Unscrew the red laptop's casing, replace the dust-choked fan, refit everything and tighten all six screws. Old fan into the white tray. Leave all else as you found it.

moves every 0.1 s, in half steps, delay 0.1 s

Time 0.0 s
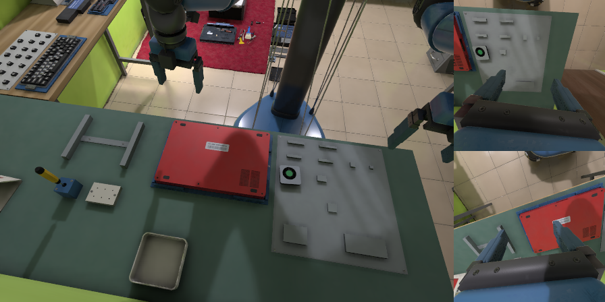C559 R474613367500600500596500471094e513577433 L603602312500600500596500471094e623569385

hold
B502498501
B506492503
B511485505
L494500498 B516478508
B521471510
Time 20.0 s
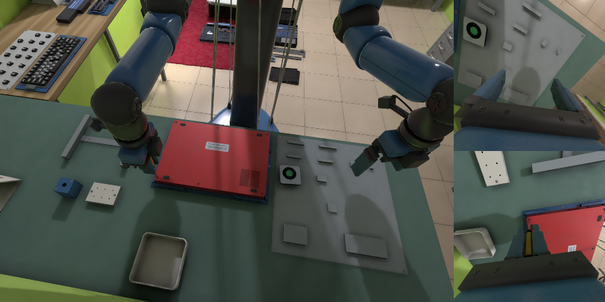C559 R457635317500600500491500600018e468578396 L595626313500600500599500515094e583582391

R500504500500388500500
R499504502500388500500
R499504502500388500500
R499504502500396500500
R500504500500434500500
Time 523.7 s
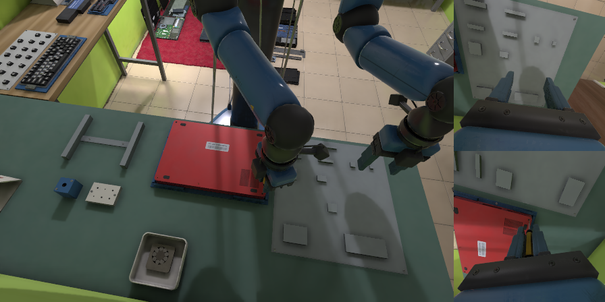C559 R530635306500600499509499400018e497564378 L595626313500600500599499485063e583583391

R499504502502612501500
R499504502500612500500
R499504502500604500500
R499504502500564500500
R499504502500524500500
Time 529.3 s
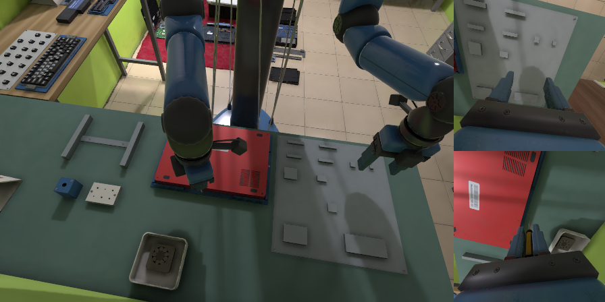C559 R484630304501600500546500411018e476573384 L595626313500600500599500485063e583583391

R413500497500422500500
R413500497499424502500
R413498497499424502500
R415498498500424500500
R415498498500424500500
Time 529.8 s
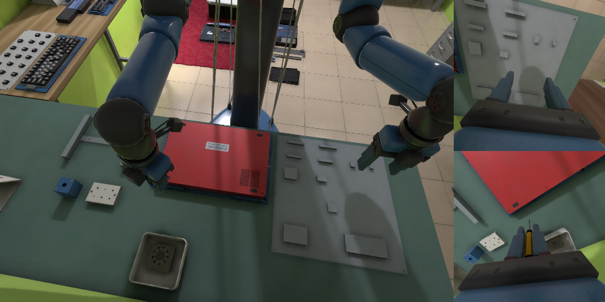C559 R462630304500600500591500458018e469572383 L595626313500600500599500485063e583583391

R412500499499424502500
R412500499499422502500
R413500497500422500500
R415504498500424500500
R416508499499426502500
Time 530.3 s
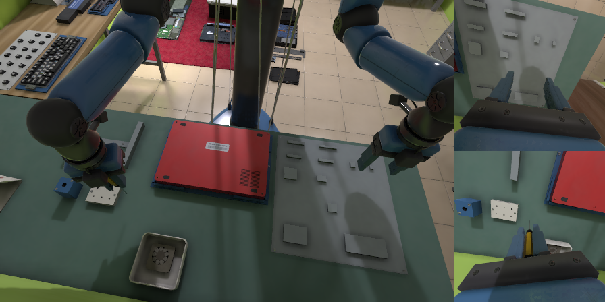C559 R436631303501600500593499536018e457567379 L595626313500600500599500485063e583583391

R430510498499436502500
R447510498499450502500
R472506500499472502500
R493502501
R500498500
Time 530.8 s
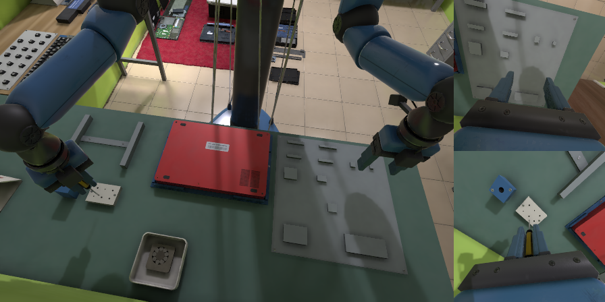C559 R421633302500600500568500573018e451564376 L595626313500600500599499485063e583583391

hold
hold
hold
R499512504
R498522506
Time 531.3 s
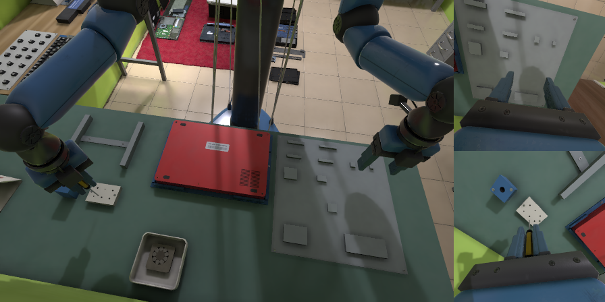C559 R421634303500600500569500573018e451563376 L595626313500600500599499485063e583583391

R499518504
R499510502
R500506500
R500504500
R500504500
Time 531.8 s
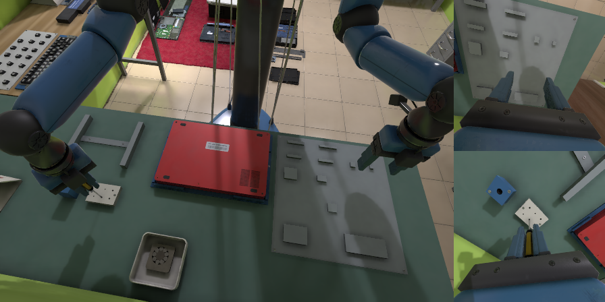C559 R421638303500600500569500573018e451563376 L595626313500600500599499485063e583583391

hold
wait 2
R500500500
R500496500
R500490500
R500484500
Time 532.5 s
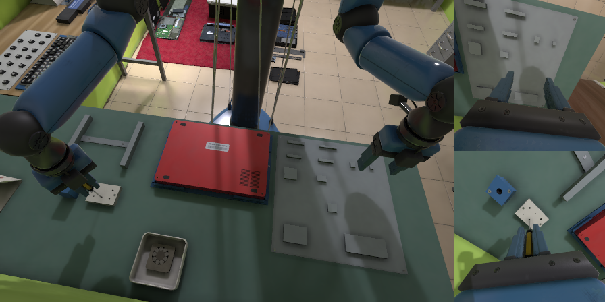C559 R421638303500600500569500573018e451563376 L595626313500600500599499485063e583583391

R503480499
R505480498
R503488497
R501496498
hold
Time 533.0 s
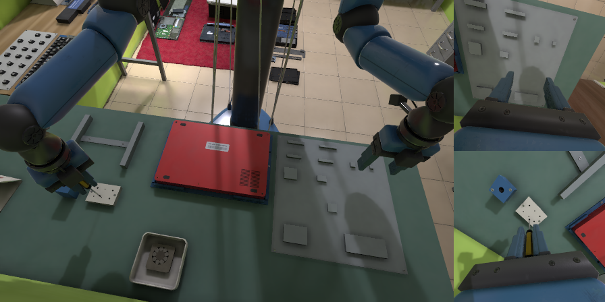C559 R422634303500600500569500573018e451564376 L595626313500600500599500485063e583583391

hold
R518478509501478498500
R539460520499454497500
R567470531498442499500
R587490541500438500500
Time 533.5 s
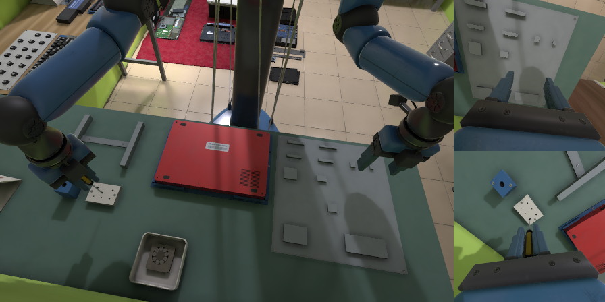C559 R425629304500600500555500583018e454567379 L595626313501600500599499485063e583583391

R594498544502436501500
R595500542502436501500
R597502543501436498500
R594502544501436498500
R594500544501436498500
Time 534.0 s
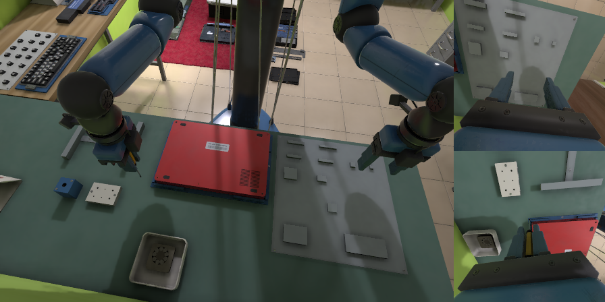C559 R453628317500600500492500600018e468579397 L595626313500600500599499485063e583583391

R594500544501436498500
R594500544500438500500
R595500542500438500500
R593500542501436498500
R592500544501436498500
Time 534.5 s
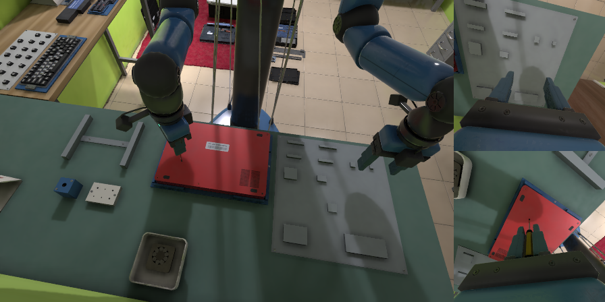C559 R479628329500600500436500577018e475583409 L595626313500600500599499485063e583583391

R592500544501438498500
R595498542501438498500
R595498542501436498500
R593500542500436500500
R592500544500438500500
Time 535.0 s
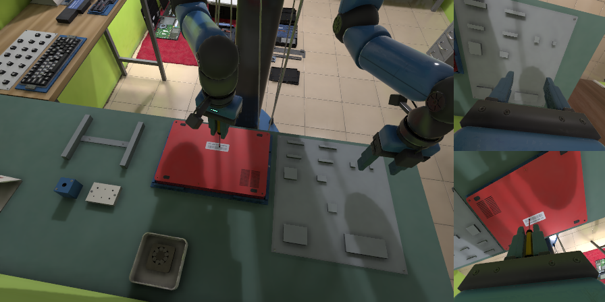C559 R503628340500600500405500532018e479584415 L595626313501600500599499485063e583583391

R595500542501438498500
R595502542501438498500
R591504541501438498500
R576508535501448498500
R559510526501460498500
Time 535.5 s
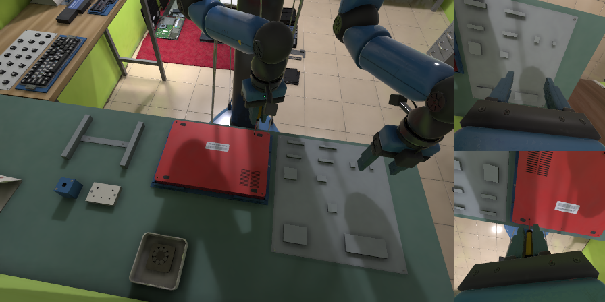C559 R528628352500600500404500472018e484584417 L595626313500600500599499485063e583583391

R533506513501478498500
hold
hold
hold
R500498500
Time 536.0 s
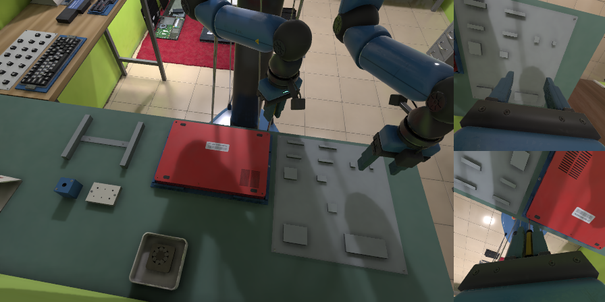C559 R536630355501600500411501455018e486584416 L595626313500600500599499485063e583583391

hold
hold
hold
R501508496
R505514493
R504514495
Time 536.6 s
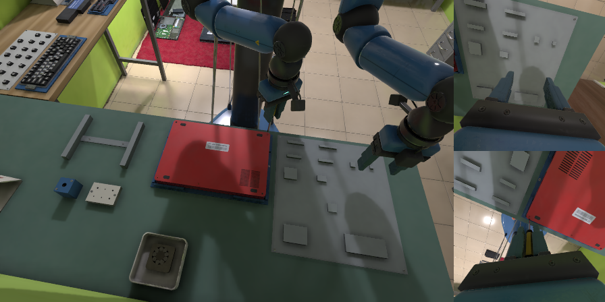C559 R537631355500600500411501455018e486583416 L595626313500600500599499485063e583583391

R501510498
R500506500
R499504502
R499502502
R500502500
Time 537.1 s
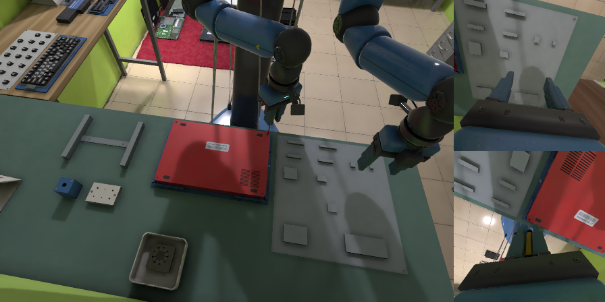C559 R537633354501600500411501455018e486583416 L595626313500600500599499485063e583583391

R500504500
hold
R500502500
hold
hold
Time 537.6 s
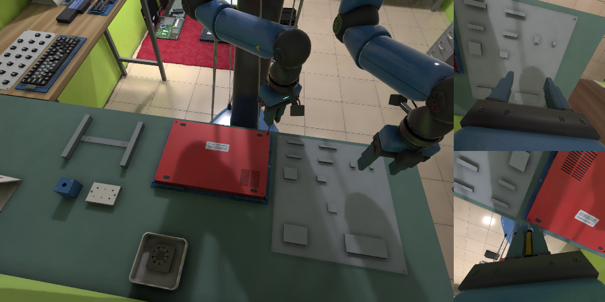C559 R537634354500600500411500455018e486583416 L595626313500600500599499485063e583583391

R500498500
R500496500
R500496500
R500496500
hold
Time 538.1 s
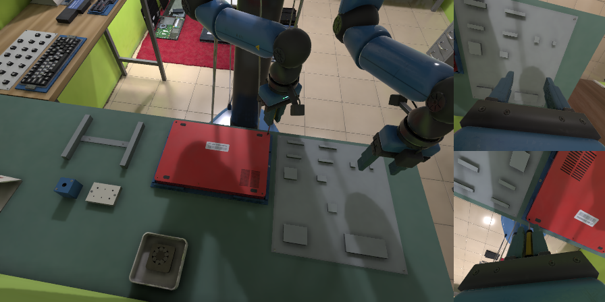C559 R537633354501600500411501455018e486583416 L595626313500600500599500485063e583583391

hold
R500502500
hold
R500502500
R500504500
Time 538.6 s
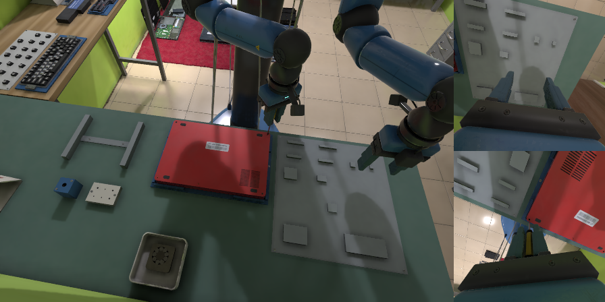C559 R537633354501600500411501455018e486583416 L595626313500600500599499485063e583583391

hold
hold
R500498500
R500496500
R500494500
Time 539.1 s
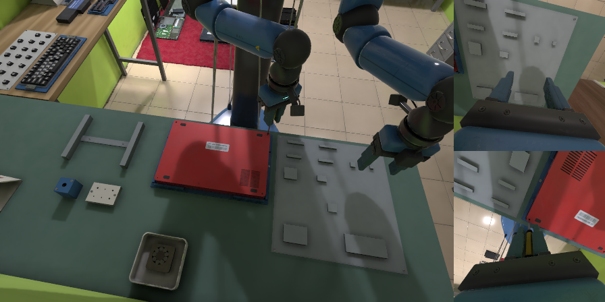C559 R537633354501600500411501455018e486583416 L595626313500600500599499485063e583583391

hold
hold
hold
R497502501
hold
R500504500
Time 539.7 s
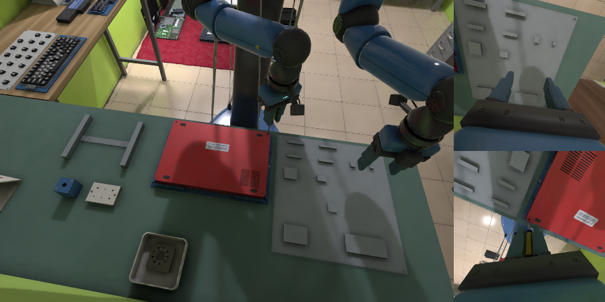C559 R537633354501600500411501455018e486583416 L595626313500600500599499485063e583583391

hold
hold
R500500500
hold
hold
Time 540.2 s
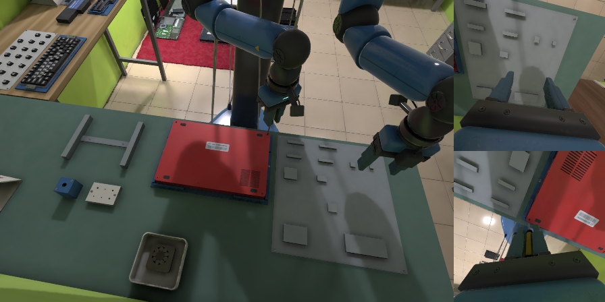C559 R537634354501600500411501455018e486583416 L595626313500600500599499485063e583583391

hold
R500500500
hold
hold
R502500501
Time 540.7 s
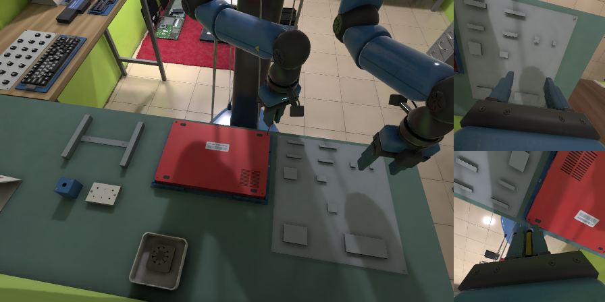C559 R537634354501600500411501455018e486583416 L595626313500600500599499485063e583583391

hold
R500502500499500502500
R499504502499508502500
R499504502500546500500
R499504502500586500500
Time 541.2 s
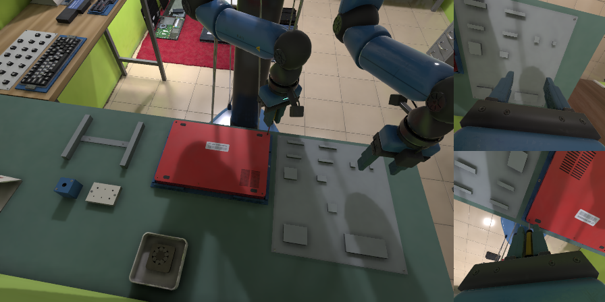C559 R537634354500600499405500469018e486583416 L595626313500600500599499485063e583582391

R501504503500606500500
R501504503500610500500
R500504500501610498500
R500504500501610498500
R502504501500610500500
